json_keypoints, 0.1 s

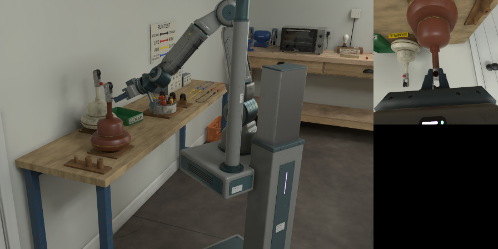R 398 375 241, 72 48 -50, -55 83 0, 13. Base. Camera -1016 1000 667, 78 -53 -33, -56 -83 2
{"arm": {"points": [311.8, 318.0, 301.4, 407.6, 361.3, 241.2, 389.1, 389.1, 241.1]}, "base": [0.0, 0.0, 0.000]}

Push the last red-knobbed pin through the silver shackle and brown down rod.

{"arm": {"points": [322.8, 326.0, 301.1, 414.9, 375.1, 241.0, 403.8, 391.7, 240.9]}}
